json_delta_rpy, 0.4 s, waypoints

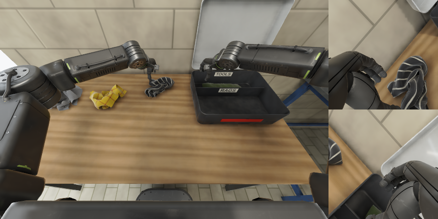R 646 -202 174, 14 2 -99, 97 18 14, 50, tips 12 8 104, 18 71 105, 4 71 105, -11 71 102, -23 73 92. L 648 63 173, 13 -4 -99, -96 26 -14, 50, tips 13 -8 105, 18 -70 105, 3 -71 105, -11 -72 102, -23 -73 91. Base. Head 0 52. Camera 129 2 548, 61 0 -79, 0 -100 0

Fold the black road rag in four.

{"right": {"position": {"x": 0.7, "y": 0.4, "z": -0.6}, "rotation": {"roll": 0.1, "pitch": 0.0, "yaw": 0.0}, "thumb": {"thumb_x": 0.1, "thumb_y": -0.6, "thumb_z": -0.1}, "index": {"index_x": 0.0, "index_y": 0.2, "index_z": 0.0}, "middle": {"middle_x": 0.0, "middle_y": -0.3, "middle_z": 0.0}, "little": {"little_x": -0.1, "little_y": 0.0, "little_z": 0.0}}, "left": {"position": {"x": 0.7, "y": -0.1, "z": -0.2}, "rotation": {"roll": 0.1, "pitch": 0.0, "yaw": 0.0}, "thumb": {"thumb_x": 0.1, "thumb_y": 0.3, "thumb_z": 0.0}, "index": {"index_x": 0.0, "index_y": -0.2, "index_z": 0.0}, "middle": {"middle_x": 0.0, "middle_y": 0.2, "middle_z": -0.7}, "ring": {"ring_x": -0.1, "ring_y": -0.5, "ring_z": 0.0}, "little": {"little_x": 0.0, "little_y": -0.4, "little_z": 0.0}}, "base": {"forward": -3.8, "left": 79.8, "turn_left": 0.0}}
